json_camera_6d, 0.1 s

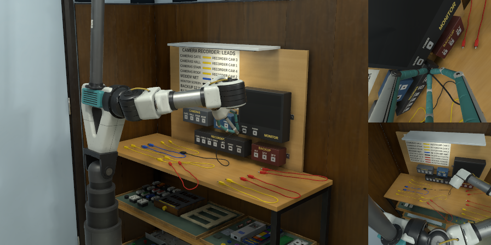R 248 42 2222, 50 58 65, -50 80 -33, 8, tips 0 -14 199, 7 4 199, -8 4 199. Base. Camera 717, -1 -97 -23
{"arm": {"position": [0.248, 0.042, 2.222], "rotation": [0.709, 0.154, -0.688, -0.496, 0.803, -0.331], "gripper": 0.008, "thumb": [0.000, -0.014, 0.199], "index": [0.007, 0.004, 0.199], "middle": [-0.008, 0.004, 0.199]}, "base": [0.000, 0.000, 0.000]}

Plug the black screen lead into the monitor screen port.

{"arm": {"position": [0.257, 0.041, 2.227], "rotation": [0.707, 0.151, -0.691, -0.493, 0.806, -0.328], "gripper": 0.000, "thumb": [0.000, -0.014, 0.199], "index": [0.001, 0.004, 0.197], "middle": [-0.002, 0.003, 0.197]}, "base": [0.000, 0.000, 0.000]}
